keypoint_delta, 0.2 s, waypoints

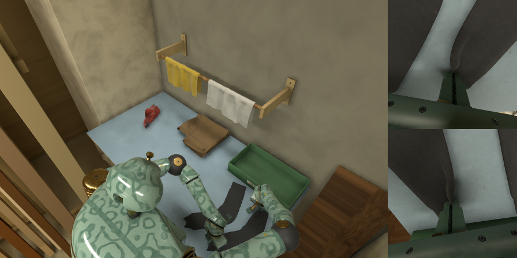R 322 1142 561, 15 98 15, -74 1 68, 3. L 70 1144 397, 1 100 0, 49 -1 -87, 3. Base. Camera 1158, -2 70 71, 100 2 0

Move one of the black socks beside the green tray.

R500479502497500502504500496 L501480502496500504501499496 B500499500
